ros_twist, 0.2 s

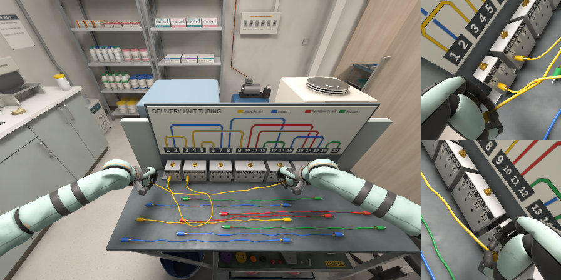R 470 -295 95, 1 1 -100, 95 31 1, 0, tips 15 31 90, 16 45 92, 6 38 53. L 469 231 96, 0 0 -100, -95 30 0, 0, tips 15 -31 90, 16 -45 92, 6 -38 53. Base. Head 0 38. Camera 94 -6 642, 77 0 -64, 0 -100 0

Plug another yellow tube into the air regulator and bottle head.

right_twist: {linear: {x: 0.000, y: 0.008, z: 0.002}, angular: {x: 0.00, y: 0.00, z: 0.00}}
right_gripper: {position: 0.000}
right_thumb: {thumb_x: 0.000, thumb_y: 0.000, thumb_z: 0.000}
right_index: {index_x: 0.000, index_y: 0.000, index_z: 0.000}
right_middle: {middle_x: 0.000, middle_y: 0.000, middle_z: 0.000}
left_twist: {linear: {x: 0.000, y: 0.008, z: -0.002}, angular: {x: 0.00, y: 0.00, z: 0.00}}
left_gripper: {position: 0.000}
left_thumb: {thumb_x: 0.000, thumb_y: 0.000, thumb_z: 0.000}
left_index: {index_x: 0.000, index_y: 0.000, index_z: 0.000}
left_middle: {middle_x: 0.000, middle_y: 0.000, middle_z: 0.000}
cmd_vel: {linear: {x: 0.000, y: 0.000}, angular: {z: 0.00}}
head: {pan: 0.00, tilt: 0.00}
